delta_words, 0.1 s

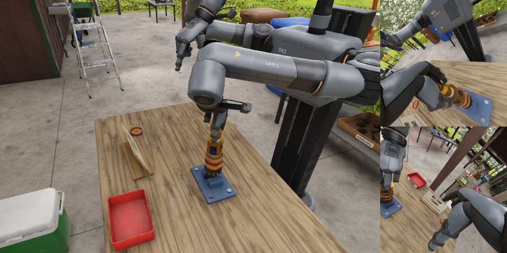R 4 286 775, 0 100 0, -84 0 -54, 71, tips 17 -13 122, 29 105 124, 6 44 75, -13 40 67. L 78 405 547, -2 100 2, -29 1 -96, 40, tips 17 -18 124, 26 -75 125, 6 -75 125, -13 -40 67. Base. Camera 625, 0 58 82, 100 -1 0

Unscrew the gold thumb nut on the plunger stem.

R right 0 tipaway 0 close 1t500500500i500500500m500499500r500500500 L left 1 away 2 tipnear 1 cw 22t500500500i500500500m500500500r500500500 B500500500
